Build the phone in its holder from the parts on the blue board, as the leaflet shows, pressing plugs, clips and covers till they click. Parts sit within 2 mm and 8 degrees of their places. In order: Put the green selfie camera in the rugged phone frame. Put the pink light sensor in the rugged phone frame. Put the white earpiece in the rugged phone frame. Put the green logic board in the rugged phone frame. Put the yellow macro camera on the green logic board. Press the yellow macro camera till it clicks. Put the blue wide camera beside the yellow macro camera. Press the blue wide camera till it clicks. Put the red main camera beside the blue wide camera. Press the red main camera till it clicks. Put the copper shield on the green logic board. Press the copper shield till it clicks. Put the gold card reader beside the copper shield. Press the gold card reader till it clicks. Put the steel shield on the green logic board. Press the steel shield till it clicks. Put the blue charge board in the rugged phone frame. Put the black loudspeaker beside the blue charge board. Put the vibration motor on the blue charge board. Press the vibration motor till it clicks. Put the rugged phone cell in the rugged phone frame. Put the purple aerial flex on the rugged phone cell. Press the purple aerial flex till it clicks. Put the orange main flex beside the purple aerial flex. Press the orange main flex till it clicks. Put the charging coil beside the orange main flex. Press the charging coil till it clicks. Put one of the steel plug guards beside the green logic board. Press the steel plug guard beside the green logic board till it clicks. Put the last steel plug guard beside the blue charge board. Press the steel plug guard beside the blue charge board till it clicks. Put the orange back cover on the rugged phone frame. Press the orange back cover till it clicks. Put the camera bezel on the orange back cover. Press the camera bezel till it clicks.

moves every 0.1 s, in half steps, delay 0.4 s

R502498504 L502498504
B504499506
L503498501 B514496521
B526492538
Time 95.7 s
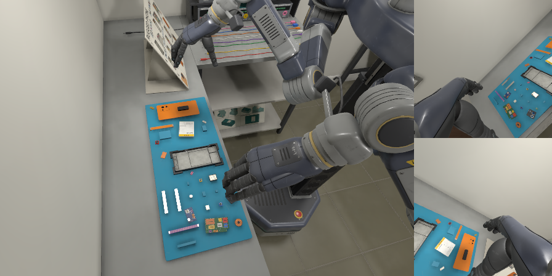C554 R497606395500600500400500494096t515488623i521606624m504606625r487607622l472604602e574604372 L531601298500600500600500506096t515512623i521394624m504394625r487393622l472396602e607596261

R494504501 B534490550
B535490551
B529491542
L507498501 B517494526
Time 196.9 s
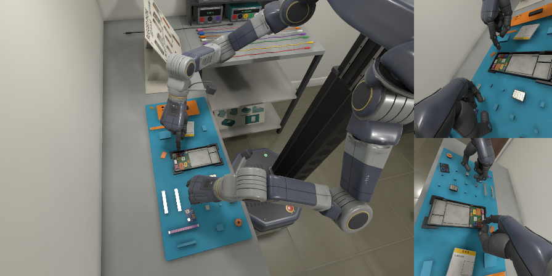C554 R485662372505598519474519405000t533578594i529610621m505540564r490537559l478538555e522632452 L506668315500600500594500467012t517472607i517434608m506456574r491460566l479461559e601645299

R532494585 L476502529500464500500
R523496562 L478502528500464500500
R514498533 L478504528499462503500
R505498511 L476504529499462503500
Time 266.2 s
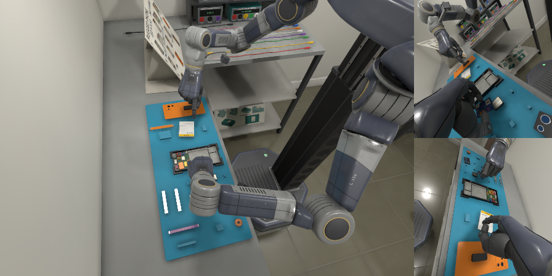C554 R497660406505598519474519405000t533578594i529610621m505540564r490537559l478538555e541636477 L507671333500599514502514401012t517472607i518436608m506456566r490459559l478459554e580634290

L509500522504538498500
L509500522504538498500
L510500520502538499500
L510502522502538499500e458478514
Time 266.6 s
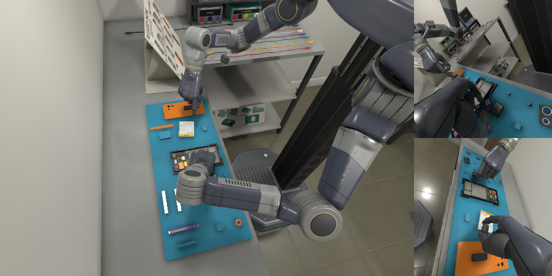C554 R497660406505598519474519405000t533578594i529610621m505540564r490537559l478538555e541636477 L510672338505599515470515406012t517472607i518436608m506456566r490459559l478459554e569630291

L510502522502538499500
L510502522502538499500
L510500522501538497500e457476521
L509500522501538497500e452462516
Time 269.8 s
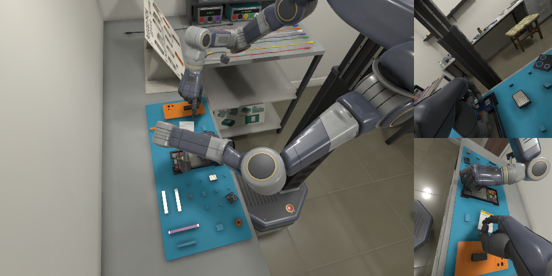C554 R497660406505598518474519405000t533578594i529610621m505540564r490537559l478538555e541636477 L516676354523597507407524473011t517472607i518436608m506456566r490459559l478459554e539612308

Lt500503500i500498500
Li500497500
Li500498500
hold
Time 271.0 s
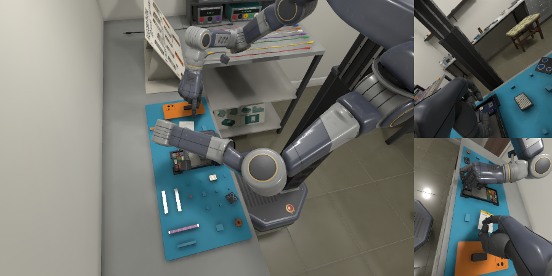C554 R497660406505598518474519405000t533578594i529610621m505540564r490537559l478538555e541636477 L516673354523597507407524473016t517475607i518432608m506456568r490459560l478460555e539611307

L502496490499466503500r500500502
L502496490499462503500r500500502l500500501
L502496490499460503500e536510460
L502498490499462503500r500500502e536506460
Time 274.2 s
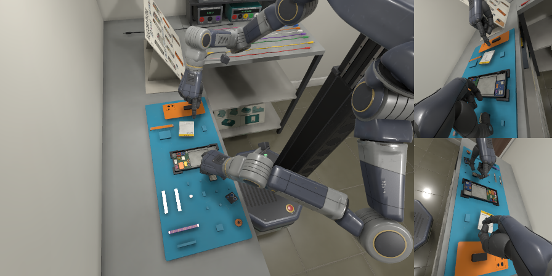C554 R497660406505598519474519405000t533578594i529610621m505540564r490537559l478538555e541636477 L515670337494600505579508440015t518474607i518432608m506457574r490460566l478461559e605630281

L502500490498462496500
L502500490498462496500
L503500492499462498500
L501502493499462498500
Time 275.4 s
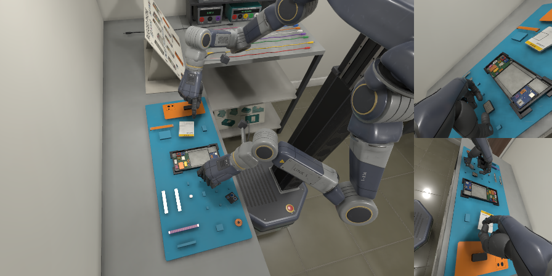C554 R497660406505598519474519405000t533578594i529610621m505540564r490537559l478538555e541636477 L515672331499600501598501521015t518474607i518432608m506457574r490460566l478461559e609648306

hold
hold
R513500480498500501500
R527504458494500501500
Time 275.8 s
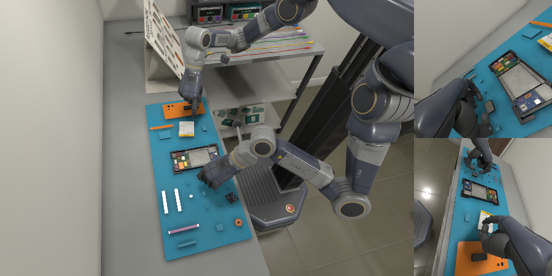C554 R497660406505598519474519405000t533578594i529610621m505540564r490537559l478538555e541636477 L515672330500600501596500529015t518474607i518432608m506457574r490460566l478461559e608649308

R539508434490500503500
R548512419488500503500
R551514413488500503500e508522465
R551516413488502503500e508520465
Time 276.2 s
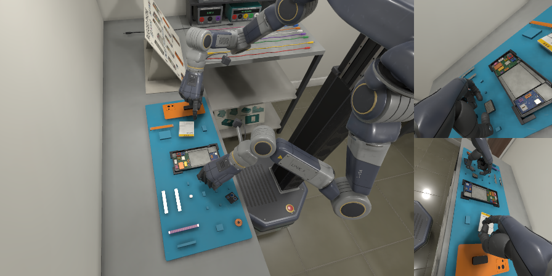C554 R499661401505598517474517405000t533578594i529610621m505540564r490537559l478538555e541638475 L515672330500600500596500528015t518474607i518432608m506457574r490460566l478461559e608649308

R551518413487502504500e510522462
R550518416487500504500e512522461
R542514431489500505500
R531512449493500503500
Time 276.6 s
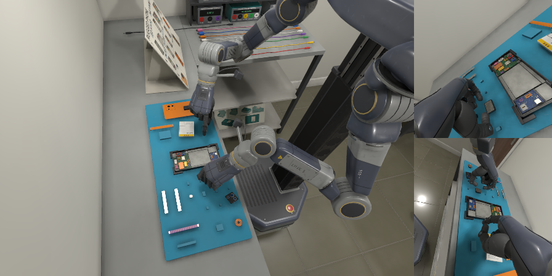C554 R508663385503600509474510404000t533578594i529610621m505540564r490537559l478538555e543641469 L515672330500600500596500528015t518474607i518432608m506457574r490460566l478461559e608649308

R518508473
R507502492
hold
hold
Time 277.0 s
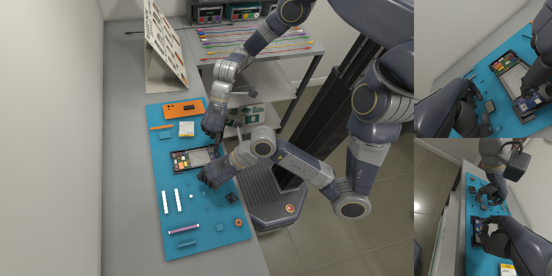C554 R518667368500600501473501404000t533578594i529610621m505540564r490537559l478538555e545646461 L515672330500600500596500528015t518474607i518432608m506457574r490460566l478461559e608649308

hold
hold
R501508502
R501516502
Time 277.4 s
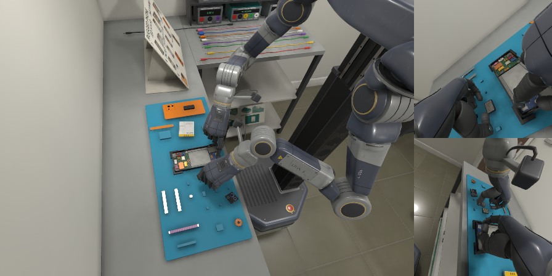C554 R519668366500600500473500404000t533578594i529610621m505540564r490537559l478538555e545647459 L515672330500600500596500528015t518474607i518432608m506457574r490460566l478461559e608649308

R503520501
R503520501
R501516502
R501510502
R503506501
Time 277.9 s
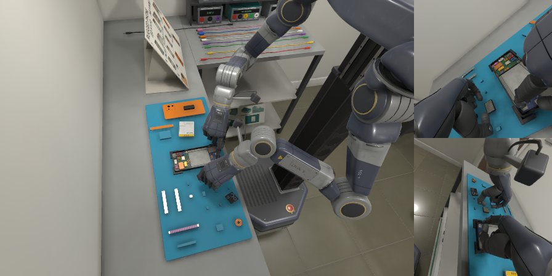C554 R519670366500600500473500404000t533578594i529610621m505540564r490537559l478538555e548647459 L515672330500600501596500528015t518474607i518432608m506457574r490460566l478461559e608649308

R502504499
R500504500
Ri500499500
R500502500500500500500
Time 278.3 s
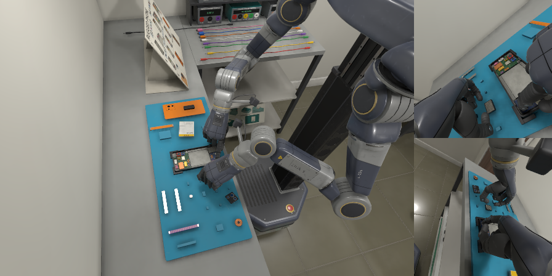C554 R519673366500600500473500404000t533578594i529610621m505540564r490537559l478538555e550648460 L515672330500600500596500528015t518474607i518432608m506457574r490460566l478461559e608649308

hold
hold
R501498502
R501492502
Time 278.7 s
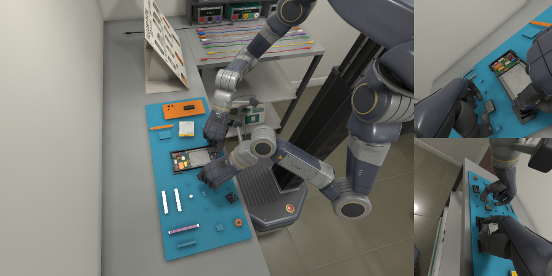C554 R519674366500600500473500404000t533578594i529610621m505540564r490537559l478538555e550648460 L515672330500600500596500528015t518474607i518432608m506457574r490460566l478461559e608649308

R503484501
R503472501
R503464501
R502474499
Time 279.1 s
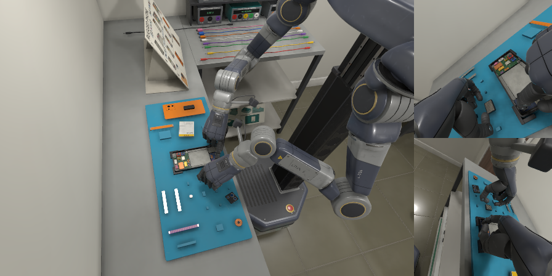C554 R519674366500600500473500404000t533578594i529610621m505540564r490537559l478538555e549648460 L515672330500600500596500528015t518474607i518432608m506457574r490460566l478461559e608649308

hold
R501498502
hold
Lt499502500i499498500
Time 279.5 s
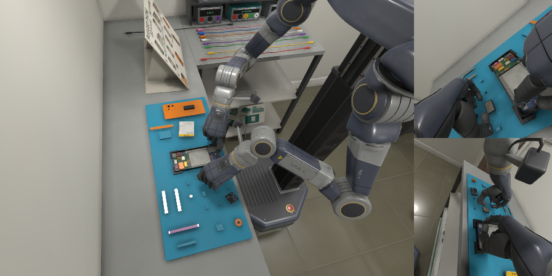C554 R519668366500600500473500404000t533578594i529610621m505540564r490537559l478538555e546647459 L515672330500600500596500528015t518474607i518432608m506457574r490460566l478461559e608649308

L499504507
L497512512499498498500
L498514510
L500512504
L501508502
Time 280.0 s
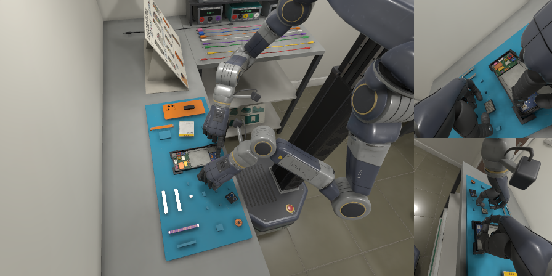C554 R519667366500600500473500404000t533578594i529610621m505540564r490537559l478538555e546647459 L515672330500600500596500528015t517474607i518432608m506457574r490460566l478461559e608649308

L502506499
hold
hold
hold
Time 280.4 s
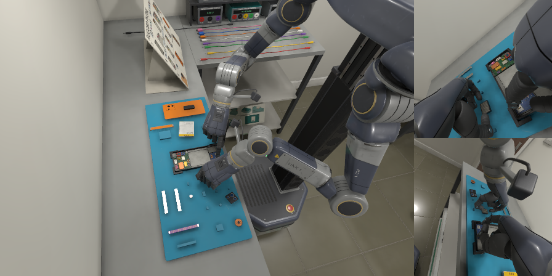C554 R519667366500600500473500404000t533578594i529610621m505540564r490537559l478538555e546647459 L514675332501600500596499529018t517476607i517430608m506457574r490460566l478461559e608649309

hold
hold
L502498504
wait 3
Lt501495500i501505500
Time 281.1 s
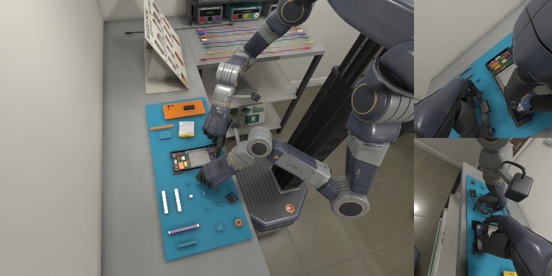C554 R519667366500600500473500404000t533578594i529610621m505540564r490537559l478538555e546647459 L514676332500600500596500529018t517476607i517430608m506457574r490460566l478461559e608649309

hold
Li501505500
Li500505500
Lt500502500i500501500
Lt499501499i500502499m500500499r500500499l501500499
R494498512502500499500 Lm500500497r500500497l501500498
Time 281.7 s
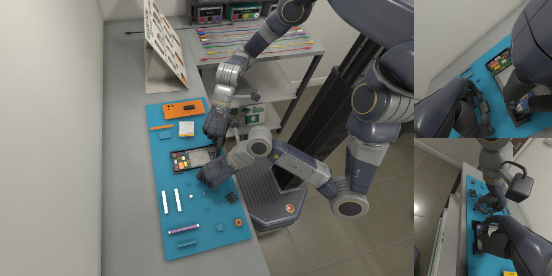C554 R519667366500600500473500404000t533578594i529610621m505540564r490537559l478538555e546647459 L514676332500600500596500529012t517472607i518434608m506457574r490460566l478461559e608649309

R484494532504500498500 Lt500498499i500503499l501500497
R471490556506500499500 L500496500m500500497r500500497
R461486575510500497500 L501490502m500500497r500499498l500499498
R455484586512500497500e484474545 L503486501r500499498
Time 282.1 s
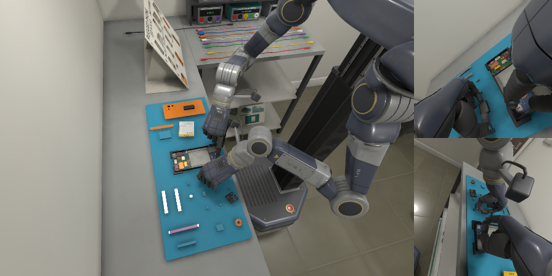C554 R519667366500600500473500404000t533578594i529610621m505540564r490537559l478538555e545647459 L514676332500600500596500529012t517473606i518436608m506457573r490460565l479461559e608649309

R452484590512498497500e484472545 L503486501
R452484590513498496500 L501484511
R453484587513500496500 L499484530500502496500
R461486575512500497500 L498486547502502490500e465522561
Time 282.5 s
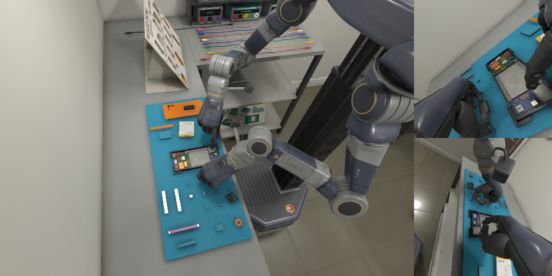C554 R511665379502600506473506404000t533578594i529610621m505540564r490537559l478538555e545643467 L514674332500600500596500529011t518472607i517436608m506456569r490459562l479460556e607650310

R472490553508500498500 L501494557503500488500e454512538
R479492539506500499500 L503498561503500488500e439494483
R489494523 L499500567503500488500e420482463
L497504577504500485500e410480479
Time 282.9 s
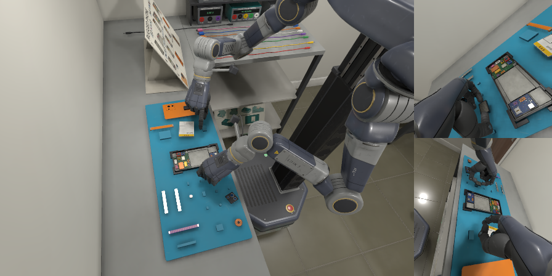C554 R501662398504599515474515405000t533578594i529610621m505540564r490537559l478538555e542638475 L514671336503600501596497528011t518472607i517436608m506456568r490459561l479460555e602652317

L498508574504500485500e424484499
L501512562504502489500e445488506
L502510537504502494500
L502504513
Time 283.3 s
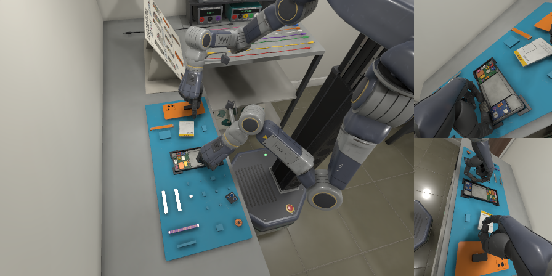C554 R497660406505598518474519405000t533578594i529610621m505540564r490537559l478538555e541636477 L514671350513599503595487529011t518472607i517436608m506456568r490459561l479460555e587650313

R502498499
hold
hold
hold
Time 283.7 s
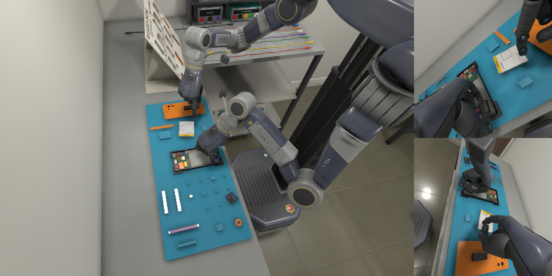C554 R497660406505598518474519405000t533578594i529610621m505540564r490537559l478538555e541636477 L514673361520598505594479528011t518472607i517436608m506456568r490459561l479460555e579648314

hold
L502500499
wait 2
L502504499
L502508499503500501500
L502508499
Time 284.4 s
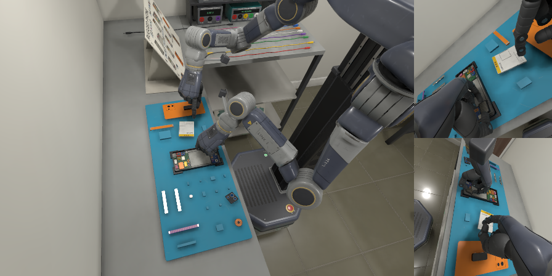C554 R497660406505598518474519405000t533578594i529610621m505540564r490537559l478538555e541636477 L514673361520598505594479528011t518472607i517436608m506456568r490459561l479460555e579648314

L502508499502500504500
L502508499
L502504499503500501500
L502502499
hold
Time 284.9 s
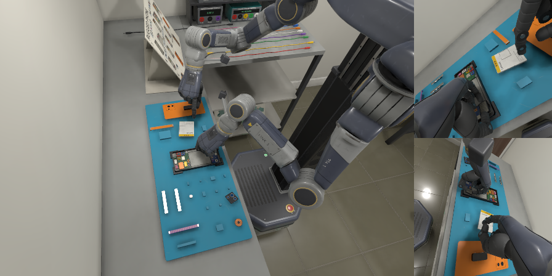C554 R497660406505598518474519405000t533578594i529610621m505540564r490537559l478538555e541636477 L513675361520598506594479527011t518472607i517436608m506456568r490459561l479460555e581649315

hold
Lt499499499
Lt499500500i500501500
Lt500501500i500499500
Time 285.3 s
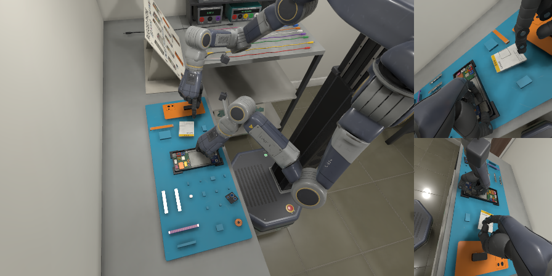C554 R497660406505598518474519405000t533578594i529610621m505540564r490537559l478538555e541636477 L513676361519598508594480527011t518472607i517436608m506456568r490459561l479460555e583650315

Lt500502500i500497500
Lt500503500
Lt500502500
Li500498500
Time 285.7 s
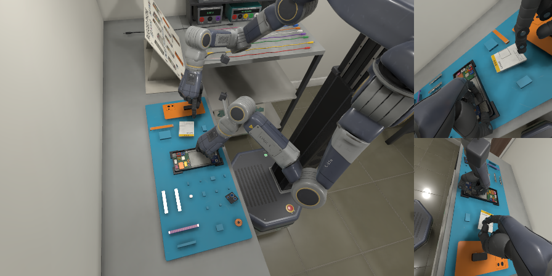C554 R497660406505598518474519405000t533578594i529610621m505540564r490537559l478538555e541636477 L513676361519598508594480527011t517473607i517436608m506456568r490459561l479460555e583650315

L504494498
L504486498t500499500m500500501r500500501l500500501
L502480499m500500503r500500502l500500502
L501478497i500501500m500500504r500501503
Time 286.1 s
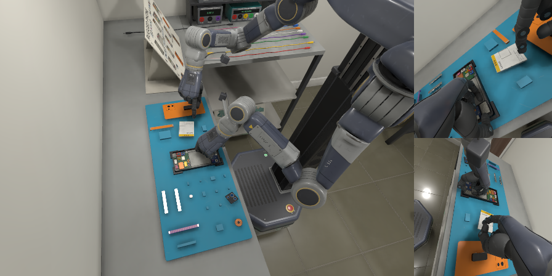C554 R497660406505598518474519405000t533578594i529610621m505540564r490537559l478538555e541636477 L513676361519598508594480527016t517475607i517433608m506456568r490459561l479460555e583650315

L493482477499494503500m500500504r500501503l500500502
L485488451496488506500m500500503r500500502
L478490422495482509500r500500502l500500501
L474492404494476512500e525500483
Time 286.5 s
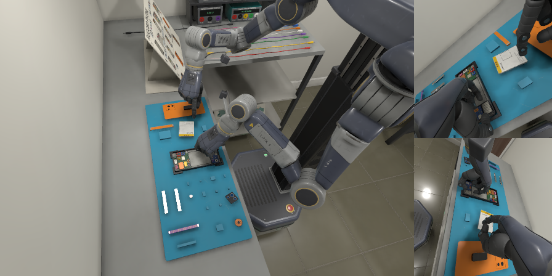C554 R497660406505598518474519405000t533578594i529610621m505540564r490537559l478538555e541636477 L513673361519598508594480527015t517474607i517432608m506457571r490459563l478460557e581649314

L470494397494474512500l500501501
L467498396492476511500
L469502395492476511500
L471506399492476511500l501500501
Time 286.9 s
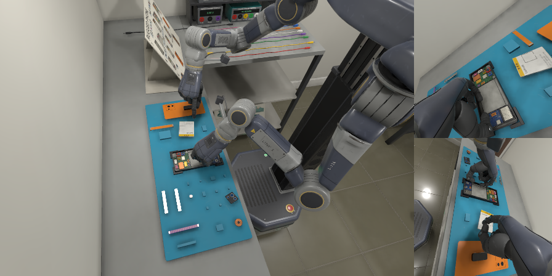C554 R497660406505598518474519405000t533578594i529610621m505540564r490537559l478538555e541636477 L508670345512599506591487540014t517474607i517433608m506457574r490460566l478460558e585649312

L475508416493478508500e505494487
L481508438495484507500e499494485
L491504467495492504500e501498493
hold
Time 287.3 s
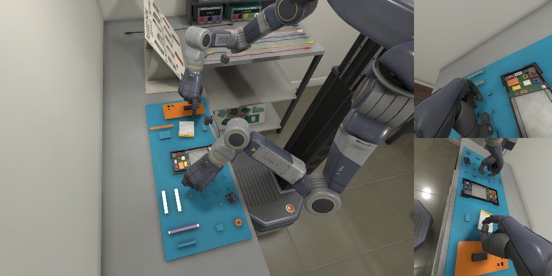C554 R497660406505598518474519405000t533578594i529610621m505540564r490537559l478538555e541636477 L501671323503600503583496556014t517474607i517433608m506457574r490460566l478461559e589649310

hold
hold
hold
hold
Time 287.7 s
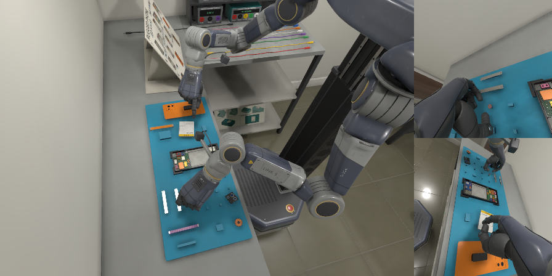C554 R497660406505598518474519405000t533578594i529610621m505540564r490537559l478538555e541636477 L498672314500600500578500562014t517474607i517433608m506457574r490460566l479461560e589648308

L499502503t500495500i500506500
L495506504
L495508504
L496508506503500501500i500502499
L498510505t500498499
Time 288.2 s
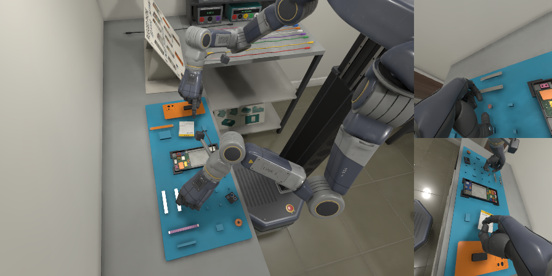C554 R497660406505598518474519405000t533578594i529610621m505540564r490537559l478538555e541636477 L498672314500600500578500562013t517473607i517434608m506457574r490460566l479461560e589649308

L501510502t500502499i500501499
L502508499t500501499i500502499m500500498r500500498l500500498
L502506499t500501500i500501500m499500500r499500500l500500499
Lt500497500i500502500m500500499r500500498l500500498
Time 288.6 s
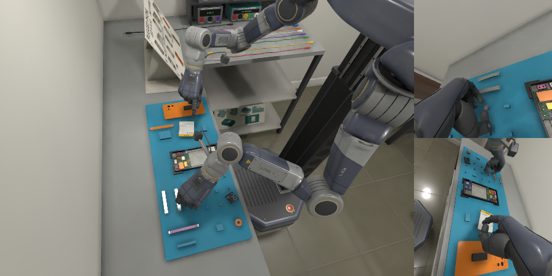C554 R497660406505598518474519405000t533578594i529610621m505540564r490537559l478538555e541636477 L497675315500600501578499562006t517469607i518438608m506457574r490460566l479461560e589649309

Li500501500m500500498r500499498l500500498
Lt500499500i500499500m500500501r500500501l500500501
hold
Lt500497500i500504500
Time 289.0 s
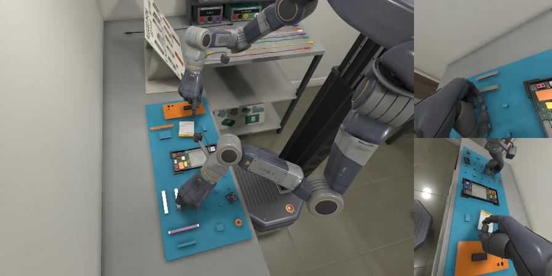C554 R497660406505598518474519405000t533578594i529610621m505540564r490537559l478538555e541636477 L497676315500600501578499562006t517470606i518439607m506457573r490460565l479461559e590649309

Lt500496500
hold
Lt500497500i501505500
Li500505500
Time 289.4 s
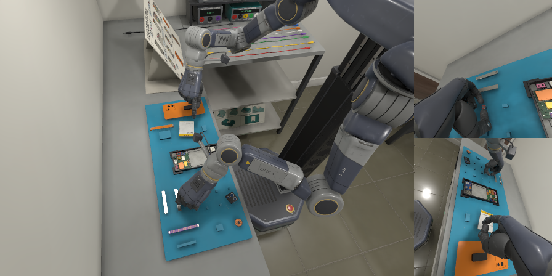C554 R497660406505598518474519405000t533578594i529610621m505540564r490537559l478538555e541636477 L497676315500600501578499562004t517468606i518439608m506457574r490460566l479461559e590649309

Lt500503500i500501500
Lt500500498i500501498m500500499r500500499l500500499
Lm500500497r500500497l500500497
Lt500497499i500502499
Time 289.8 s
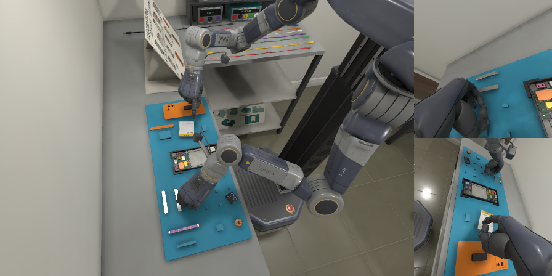C554 R497660406505598518474519405000t533578594i529610621m505540564r490537559l478538555e541636477 L497676315500600501578500562000t517464607i519445608m506457574r490460566l479461559e590649309

Lm500500497r500500497
Lm500500497r500499498l501499498
L503494501r500499498
L503488501
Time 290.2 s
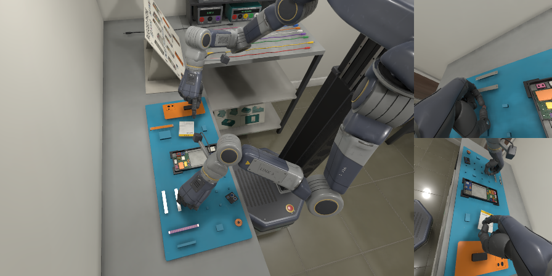C554 R497660406505598518474519405000t533578594i529610621m505540564r490537559l478538555e541636477 L497676315500600501578499562000t517465605i519445607m506457571r490460564l478461557e590649309

L500484500t501498499i501503499m500499499
L504484503
L513486518501506497500
L524486535502514495500
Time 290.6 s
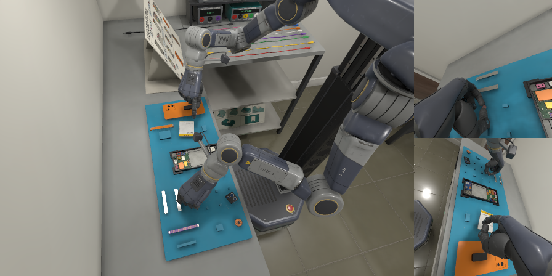C554 R497660406505598518474519405000t533578594i529610621m505540564r490537559l478538555e541636477 L497675315500600501578499562000t517465606i519445608m506457569r490459561l479460555e589649309

L535488554505520491500
L545492569508524489500e511506508
L548496577508526489500e510506511
L547500575506526488500e509506514
